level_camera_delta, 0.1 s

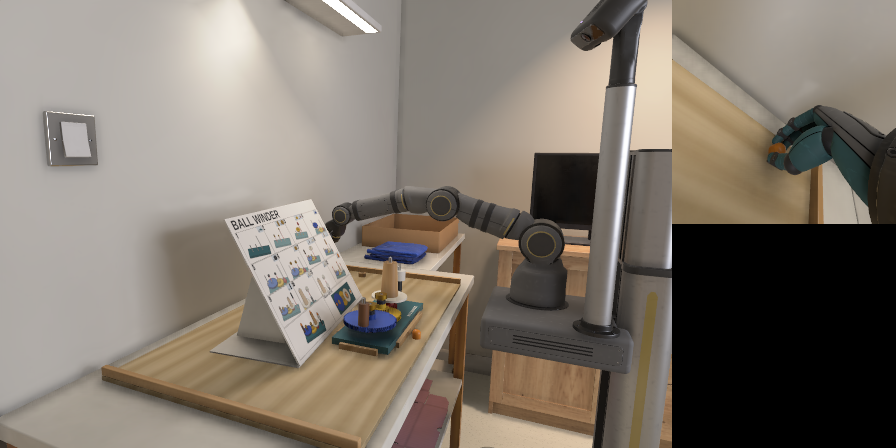R -66 365 1403, 0 100 0, -83 0 56, 10, tips 13 26 104, 20 49 105, 5 49 106. Base. Camera 391, 0 15 99, 100 -1 0

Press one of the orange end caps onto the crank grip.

R509474484500494500490t500511497i499496499m500494497
